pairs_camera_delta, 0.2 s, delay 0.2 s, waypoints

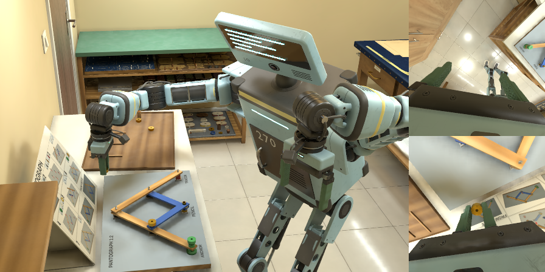R -341 113 1765, -1 88 48, -10 47 -88, 23. L 229 130 1198, -1 88 47, -61 -38 70, 110. Base. Camera 1067, 1 -88 -47

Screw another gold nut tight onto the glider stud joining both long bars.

R: position x=+50 y=+69 z=-105 rotation rx=+0.2 ry=-35.1 rz=-18.9 grip=-7 | L: position x=-1 y=-1 z=+0 rotation rx=+0.0 ry=+0.0 rz=+0.0 | base forward=+0 left=+0 turn_left=+0.0
